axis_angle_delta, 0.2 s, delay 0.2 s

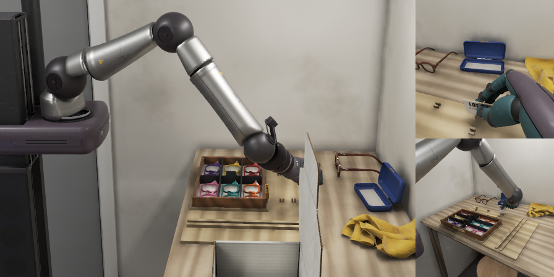R 706 -86 69, 10 61 -79, 99 -9 6, 0, tips 15 40 124, 24 52 125, 6 53 125, -9 41 61, -21 40 55. Base. Camera 469 -1728 731, -1 95 -31, 100 1 -1

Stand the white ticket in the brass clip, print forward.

position: -6.1 1.4 4.0; thumb: 0.2 1.6 -0.7; index: -0.3 -0.9 -0.4; middle: -0.1 -0.9 -0.5; ring: -0.1 0.0 -0.3; little: 0.0 0.1 -0.2
base: 0.0 0.0 0.0
